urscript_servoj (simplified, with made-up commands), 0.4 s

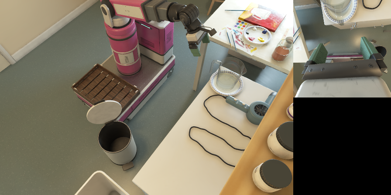R joints -81 111 68 58 7 -84 -14, 34 699 992, -4 45 -89, 100 9 0, 94. Camera 775 1019 1792, -37 -38 -85, -62 78 -8
servoj([-1.4052, 1.9330, 0.068, 0.058, 0.1181, -1.4729, -0.2404])
rq_move(1)

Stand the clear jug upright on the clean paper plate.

servoj([-1.4048, 1.9370, 0.068, 0.058, 0.1185, -1.4774, -0.2406])
